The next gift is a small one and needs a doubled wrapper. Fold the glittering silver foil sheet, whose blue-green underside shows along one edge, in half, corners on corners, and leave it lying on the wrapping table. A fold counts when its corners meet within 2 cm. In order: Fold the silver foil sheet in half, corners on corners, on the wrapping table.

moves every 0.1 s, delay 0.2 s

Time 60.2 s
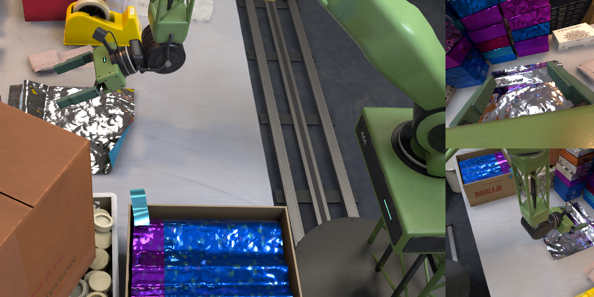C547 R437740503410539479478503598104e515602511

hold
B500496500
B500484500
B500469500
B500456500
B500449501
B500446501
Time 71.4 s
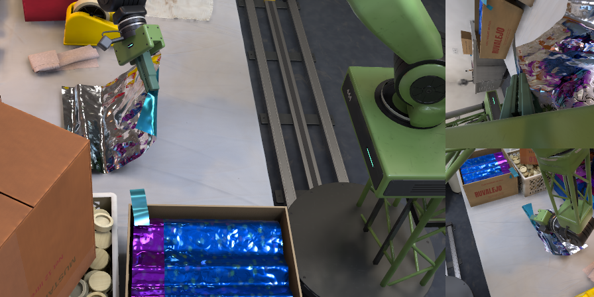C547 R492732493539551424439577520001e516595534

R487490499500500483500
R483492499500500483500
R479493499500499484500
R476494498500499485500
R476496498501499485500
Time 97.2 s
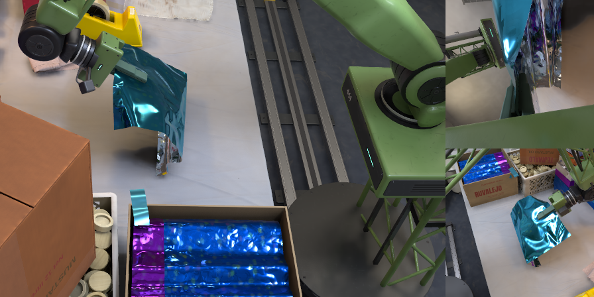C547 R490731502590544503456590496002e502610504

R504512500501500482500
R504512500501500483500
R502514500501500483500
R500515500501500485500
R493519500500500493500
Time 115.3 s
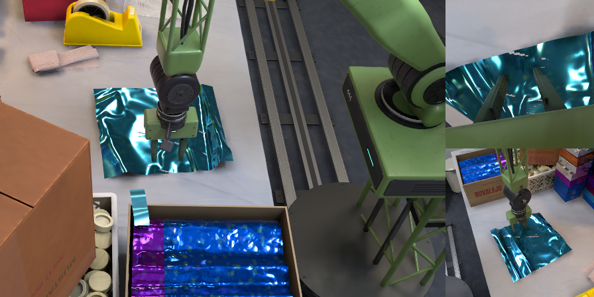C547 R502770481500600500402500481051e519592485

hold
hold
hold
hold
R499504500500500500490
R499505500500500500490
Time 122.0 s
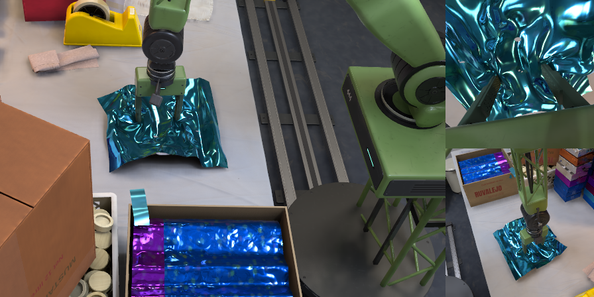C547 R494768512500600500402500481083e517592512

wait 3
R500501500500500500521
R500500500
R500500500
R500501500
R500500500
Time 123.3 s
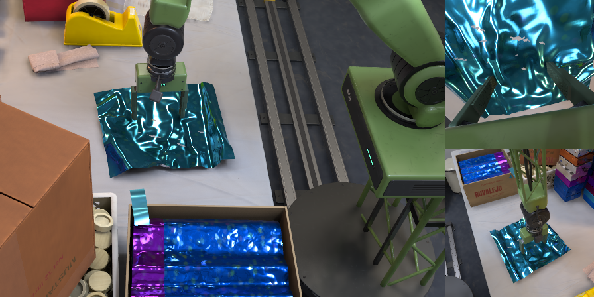C547 R494764512500600500402500481104e519589512

R504495500
hold
hold
hold
hold
hold
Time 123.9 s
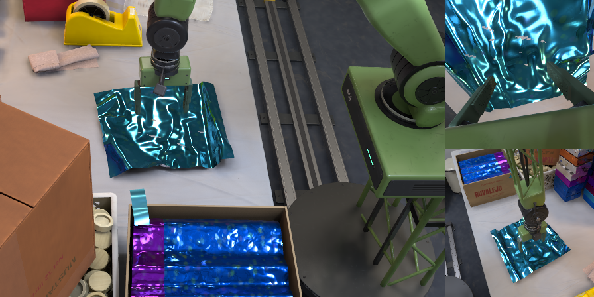C547 R496760512500600500402500481104e523585512

Re497499500
hold
R500501500e493499500
Re492499500
Re491498500
Re491499500
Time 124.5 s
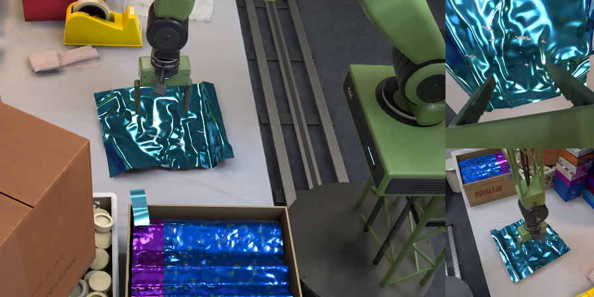C547 R496760512500600500402500481104e522585512

Re490498501
Re489498501
Re488498501
R500501500e487499500
Re487498500
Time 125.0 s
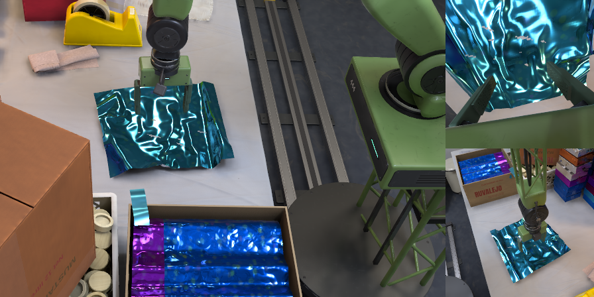C547 R496761512500600500402500481104e516583512

Re486498500
Re486499501
Re485499501
Re484499501
Re484499500
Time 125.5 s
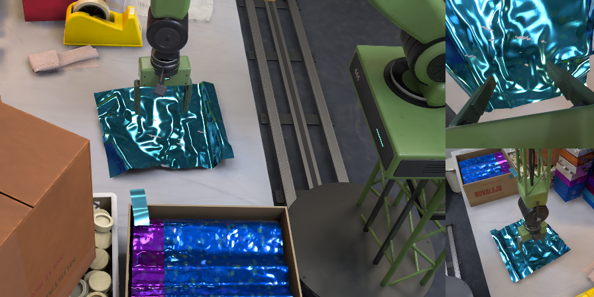C547 R496761512500600500402500481104e510582512

Re484500500
Re485499500
Re485500500
Re486500500
Re486500501
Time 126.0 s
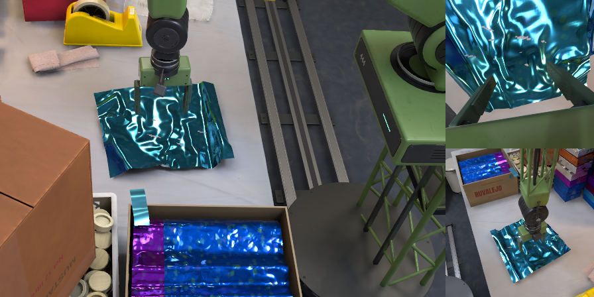C547 R496761512500600500402500481104e501582512

Re486500501
Re486501501
Re487501500
Re488501500
Re489500500
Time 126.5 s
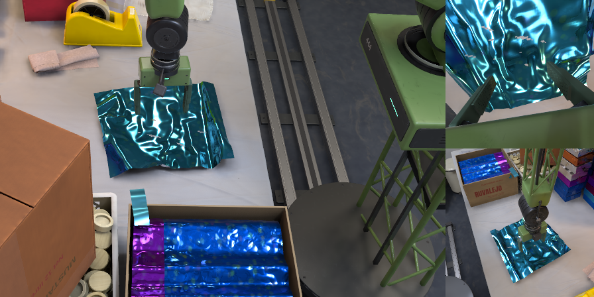C547 R496761512500600500402500481104e494582512

Re489501501
Re489501501
Re489501500
Re490501500
Re490501500
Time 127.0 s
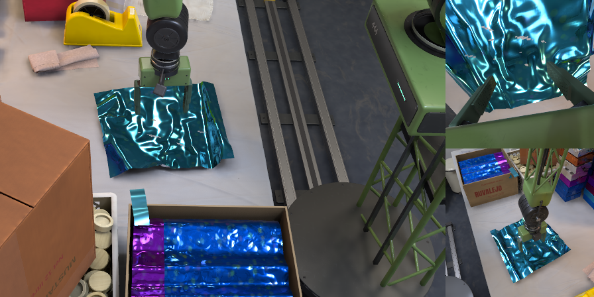C547 R496761512500600500402500481104e488582512

Re490501500
Re490501501
Re491501501
Re492501500
Re493501500
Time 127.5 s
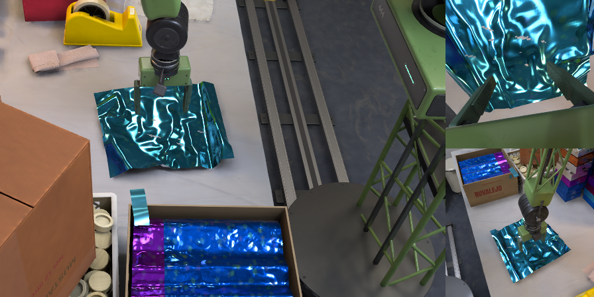C547 R496761512500600500402500481104e482582512

Re493501500
Re493501500
Re493500500
Re494501500
R500499500e495500500
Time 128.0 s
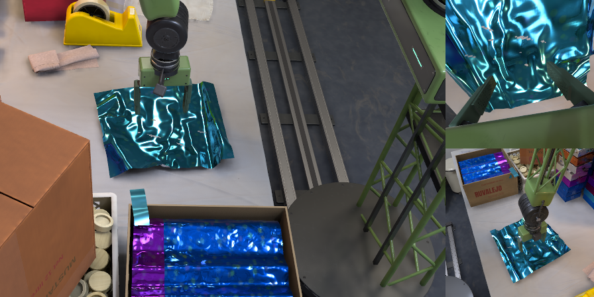C547 R496761512500600500402500481104e478583512

Re496500500
Re497500500
Re498500500
Re498500500
hold
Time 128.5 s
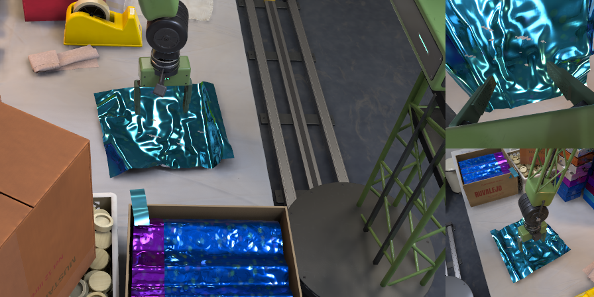C547 R496761512500600500402500481104e476583512

Re498500500
hold
hold
hold
hold
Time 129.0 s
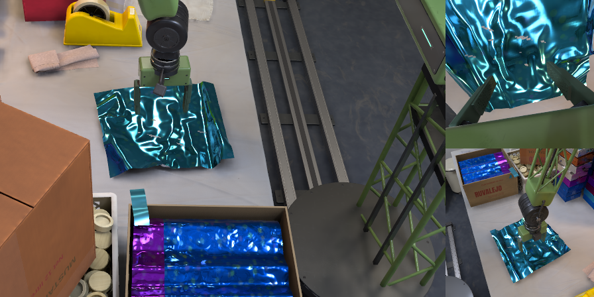C547 R496761512500600500402500481104e475583512

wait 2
R500499499
R500499497 B500498500
R500500496 B500496500
R500500495 B500495500
R501500494 B500495500
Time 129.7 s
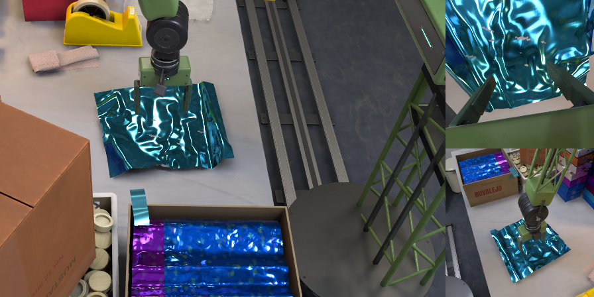C547 R496760512500600500402500481104e475583512

R501499493 B500494500
R501500492 B500492500
R500500491 B500491500
R500500489 B500490500
R501500488 B500490500
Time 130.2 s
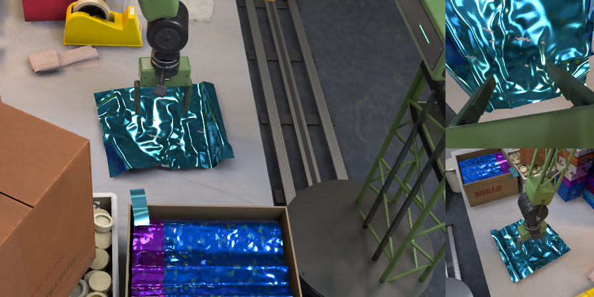C547 R496760512500600500402500481104e474584511

R501500488 B500489500
R501500487 B500488500
R501499486 B500487500
R501499486 B500486500
R501500485 B500485500
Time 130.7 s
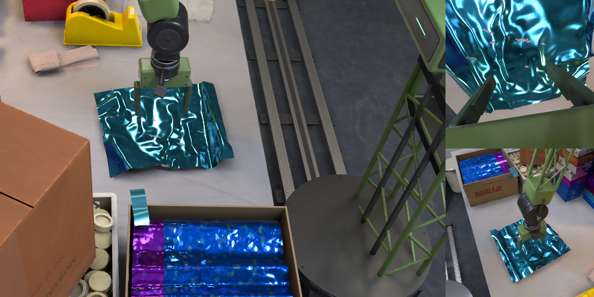C547 R496761511500600500402500481104e474584509

R501500484 B500485500
R501500483 B500485500
R501500483 B500484500
R501500482 B500483500
R501500482 B500483500
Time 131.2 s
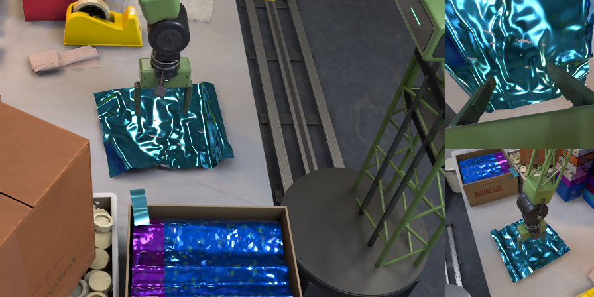C547 R496760511500600500402500481104e475584507

R501500482 B500483500
R501500482 B500483500
R501500482 B500483500
R501500481 B500483500
R501500481 B500483500
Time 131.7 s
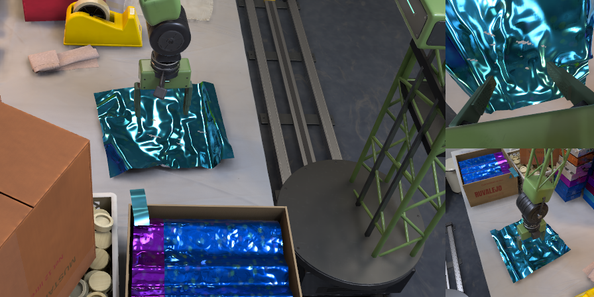C547 R496760510500600500402500481104e475583506

R501500481 B500483500
R501500482 B500483500
R500500482 B500483500
R500500483 B500483500
R501500483 B500484500
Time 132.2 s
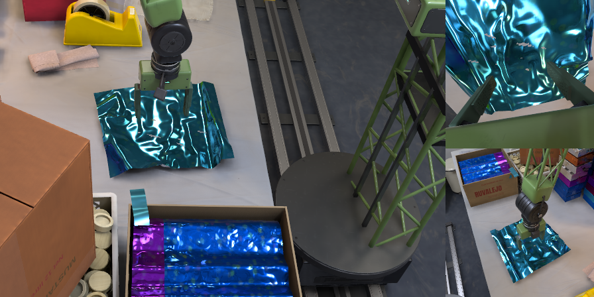C547 R496761509500600500402500481104e477583504

R502500483 B500484500
R501499484 B500485500
R501499485 B500485500
R501500485 B500486500
R501501486 B500487500
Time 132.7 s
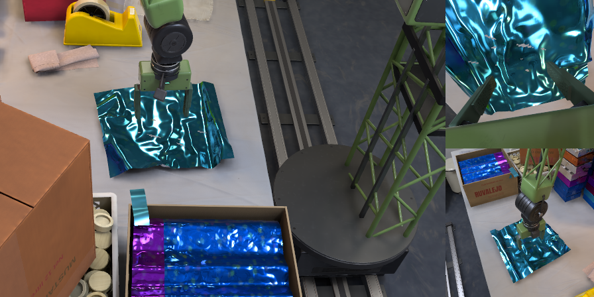C547 R496760509500600500402500481104e480583503

R501500486 B500488500
R501500487 B500488500
R500500489 B500489500
R500500490 B500490500
R500500490 B500491500
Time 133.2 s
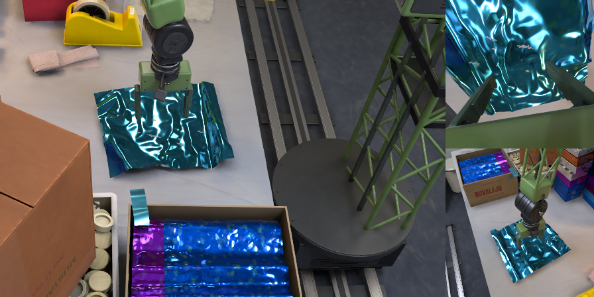C547 R496760508500600500402500481104e482583502

R501500491 B500492500
R501500493 B500493500
R501500494 B500494500
R500500495 B500496500
R500500496 B500497500
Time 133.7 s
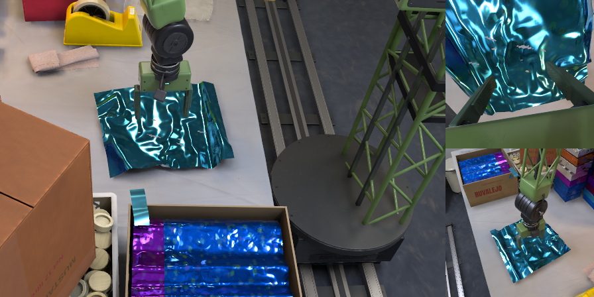C547 R496760508500600500402500481104e483582503

B500497500
R500500499
hold
hold
hold
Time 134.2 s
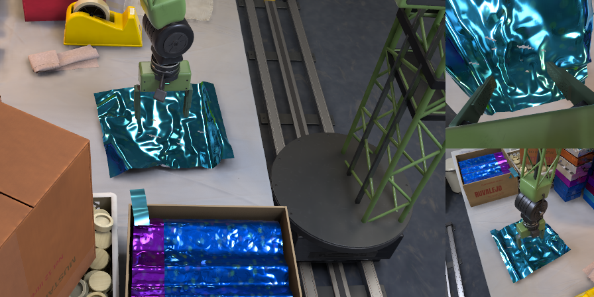C547 R496760508500600500402500481104e484582503

hold
hold
R499500502 B500500501
R498500504500501500500 B500500503
R498500505 B500500505
R498500507500501500500 B500500507
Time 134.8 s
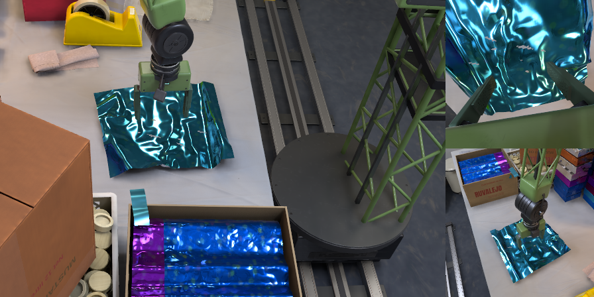C547 R496760508500600500402500481104e484582503

R497500509500502500500 B500500508
R496500511500502500500 B500500509
R495500512500502500500 B500500511
R495500514500503500500 B500500513
R495500516500503500500 B500500515
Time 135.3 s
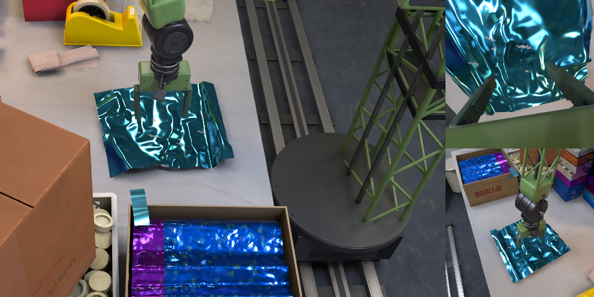C547 R496760508500600500402500481104e483582503

R494500518500503500500 B500500516
R493500519500503500500 B500500517
R493500520500504500500 B500500518
R493500522500504500500 B500500519
R492500523500504500500 B500500520
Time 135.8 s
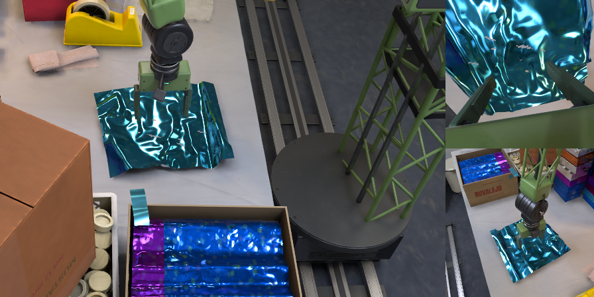C547 R496760508500600500402500481104e483582503

R491500523500504500500 B500500521
R491500524500504500500 B500500522
R492500525500505500500 B500500523
R492500526500505500500 B500500524
R491500527500505500500 B500500524
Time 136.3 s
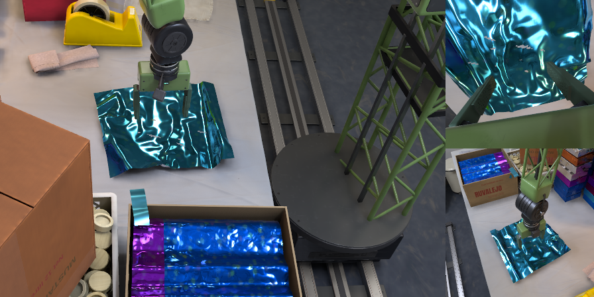C547 R496761508500600500402500481104e483582503

R490500527500505500500 B500500524
R490500527500504500500 B500500525
R491500527501504500500 B500500525
R491500527501505500500 B500500525
R491500527500505500500 B500500524
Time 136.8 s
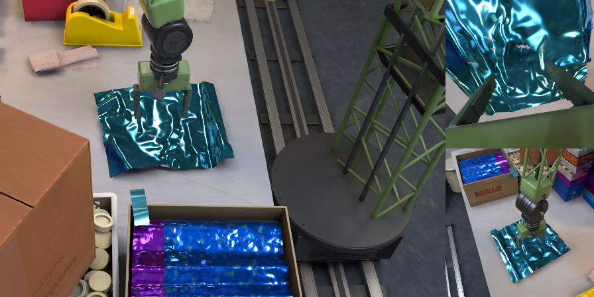C547 R496761508500600500402500481104e483582503

R491500527500505500500 B500500524
R491500527500505500500 B500500524
R491500526500505500500 B500500524
R491500525500505500500 B500500523
R491500524500504500500 B500500522
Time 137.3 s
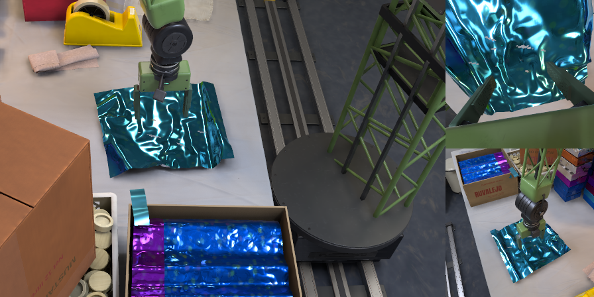C547 R496761508500600500402500481104e483582503

R492500523500504500500 B500500521
R492500522500504500500 B500500520
R493500521500504500500 B500500519
R493500520500504500500 B500500518
R494500519500503500500 B500500517
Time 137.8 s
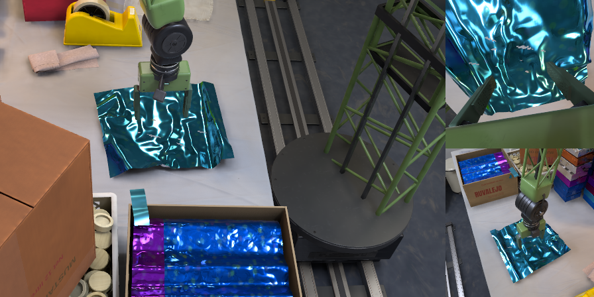C547 R496761508500600500402500481104e483582503

R494500517500503500500 B500500516
R494500515500503500500 B500500514
R495500514 B500500513
R496500513500502500500 B500500511
R496500510500502500500 B500500509
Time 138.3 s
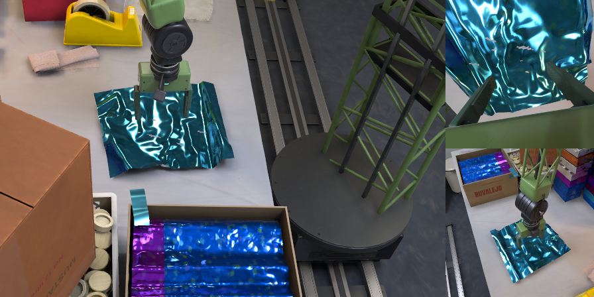C547 R496761508500600500402500481104e483582503

R497500508500502500500 B500500508
R498500507 B500500507
R498500505 B500500505
hold
R499500501500501500500
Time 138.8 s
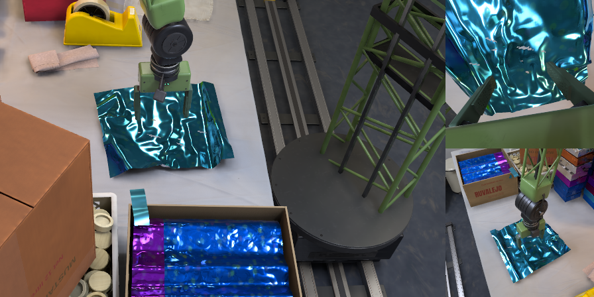C547 R496761508501600500402500481104e483582503

B499499500
R500500499 B498498500
R501500496 B498496500
R500500493 B498495500
R500500492 B496494500
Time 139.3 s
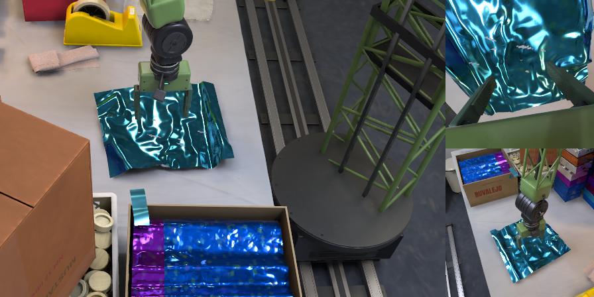C547 R496761508501600500402500481104e483582504

R501499491 B495492500
R501500490 B495490500
R500501488 B494489500
R501500486 B493489500
R501499485 B493488501
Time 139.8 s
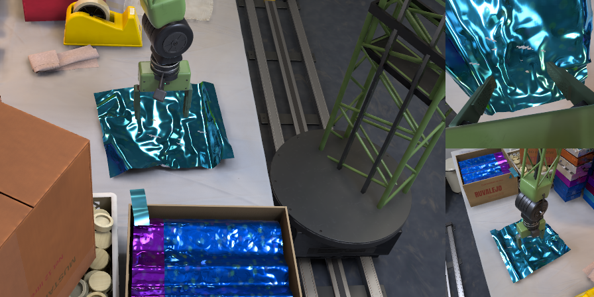C547 R496760508500600500402500482104e485582504

R500500485 B492487500
R500500485 B492486500
R502499485 B492486500
R501501484 B492486500
R502500483 B492486500
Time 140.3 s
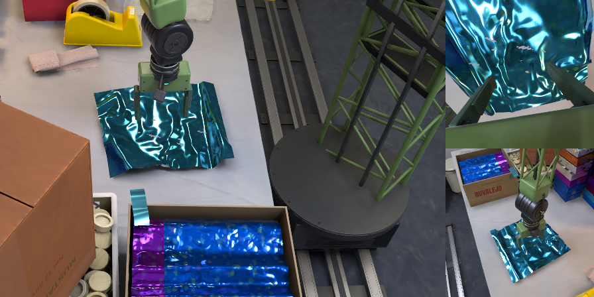C547 R496760508500600500402500481104e487582504

R500500483 B491486500
R501500484 B492486500
R501500485 B493486500
R501501485 B492487500
R501500486 B492488500
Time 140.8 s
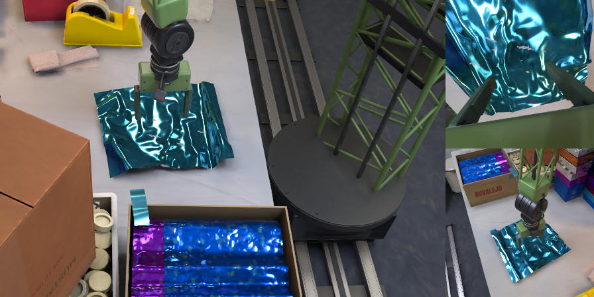C547 R496760508500600500402500481104e490582505

R501499488 B494489500
R500500488 B495490500
R501500489 B495491500
R501500491 B495492500
R500501494 B496494500
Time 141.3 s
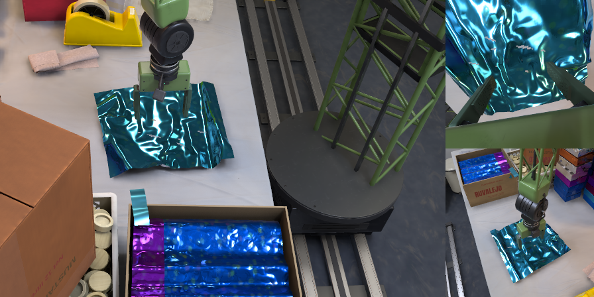C547 R496761508501600500402501481104e493582506

R500500495 B497495500
R500500496 B498496500
R500500498
hold
R498500502 B500500503
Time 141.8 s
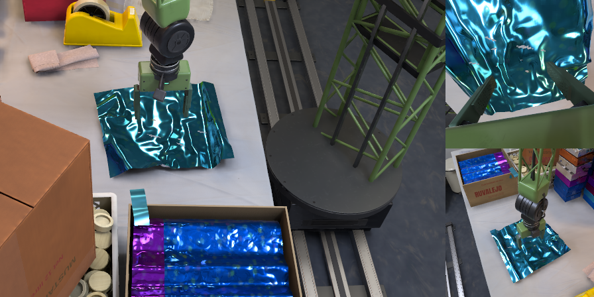C547 R496760508500600500402500481104e494582508

R496500506500501500500 B500500506
R494500510500502500500 B500500509
R493500514500503501500 B500500512
R491500517500503500500 B500500515
R489500519500503500500 B500500517
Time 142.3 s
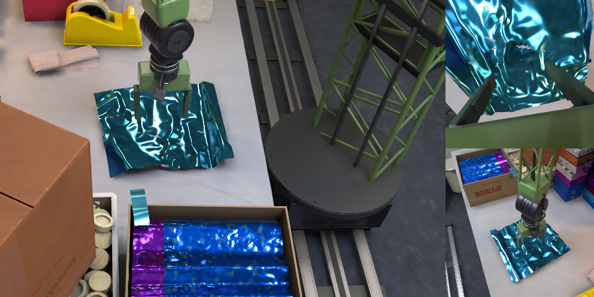C547 R496760508501600500402500481104e494582508

R488500521500504500500 B500500519
R487500523500504500500 B500500521
R486500524500504500500 B500500522
R486500525501505500500 B500500523
R487500525501505500500 B500500523
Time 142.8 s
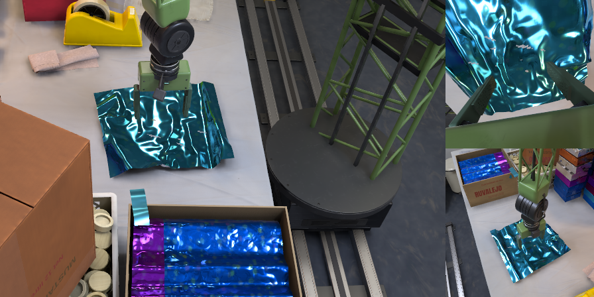C547 R496761508500600500402500481104e494582508

R487500524500504500500 B500500522
R487500523500504500500 B500500521
R488500521500504500500 B500500520
R489500519500504500500 B500500518
R490500517500503500500 B500500516
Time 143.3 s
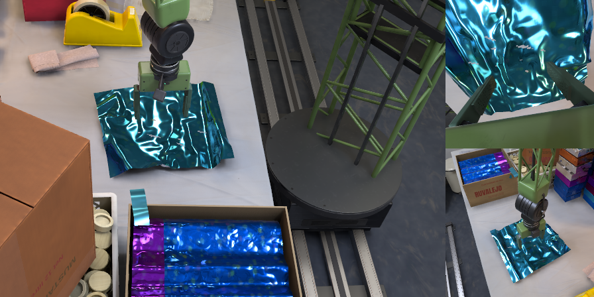C547 R496760508500600500402500481104e495582508

R492500515500502500500 B500500513
R494500511500502500500 B500500510
R496500507 B500500507
R498500504
hold
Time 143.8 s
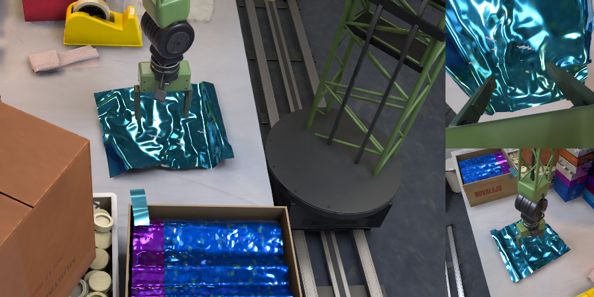C547 R496760508500600500402500481104e495582507

hold
hold
hold
R499504494500499500460
R499509489500499500460
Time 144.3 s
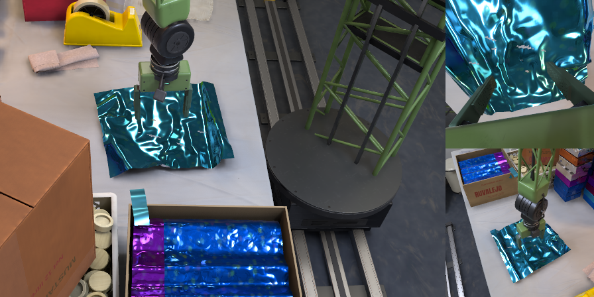C547 R496760508500600500402500481104e495582508

R499514488500498500460
R499516491500498500460
R499514495500499501467
R500511498
R500508500
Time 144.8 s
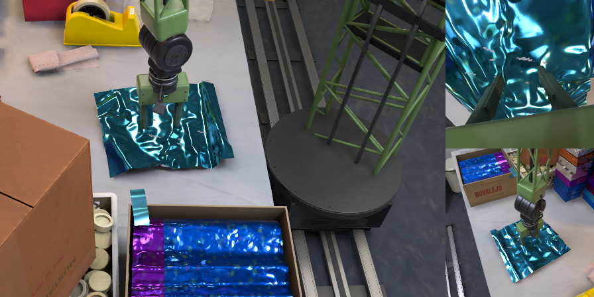C547 R496767504500600500402500478060e496587504

R500506500
R500504500
hold
hold
hold
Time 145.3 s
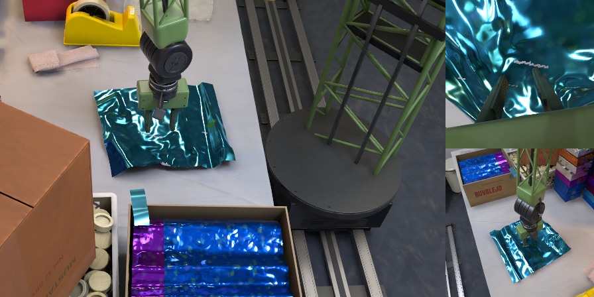C547 R496770503500600500402500478048e495591503

hold
hold
hold
R508501499
R516501498500501500500
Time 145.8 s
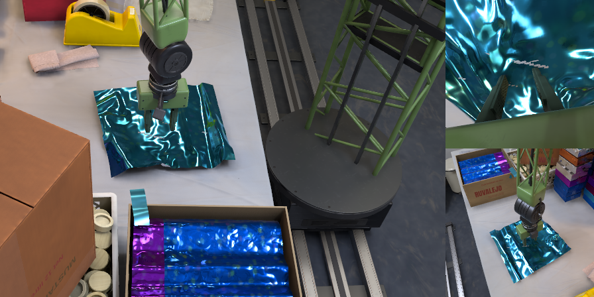C547 R496770503500600500402500478048e495591503

R523501496
R525501496500502500500
R526501497500502500500
R527501497500502500500
R527501497500502500500
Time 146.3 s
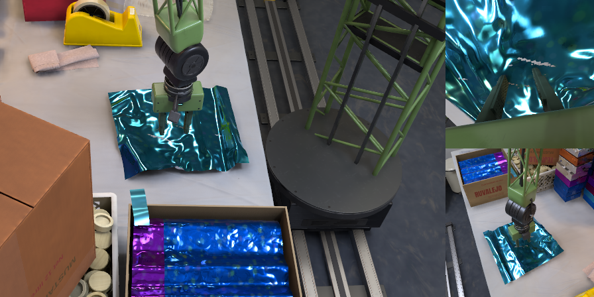C547 R506770502500600500402500481048e498591498

R527501496500502500500
R527501496500502500500
R526501496500502500500
R526501497500502500500
R527501497500502500500
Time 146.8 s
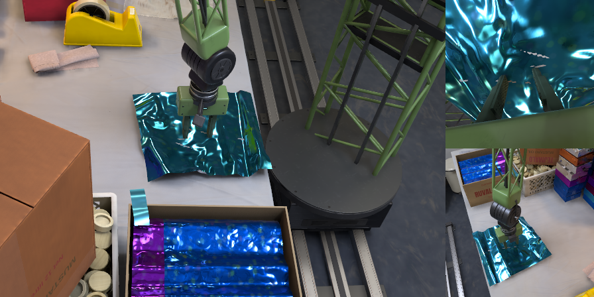C547 R520770501500600500401500484048e504592490

R527501496500502500500
R527501496500502500500
R526501496500502500500
R526501496500502500500
R526501496500502500500
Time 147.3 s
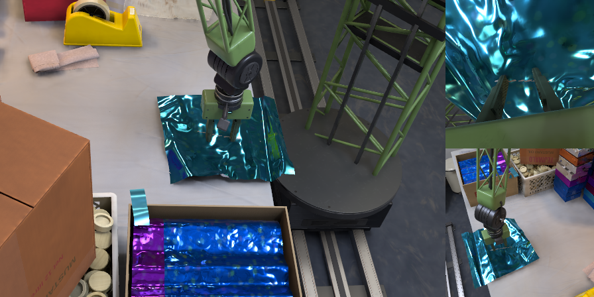C547 R534770500500600500401500488048e511594481

R526501497500502500500
R522501497500502500500
R517501498
R510501499
hold
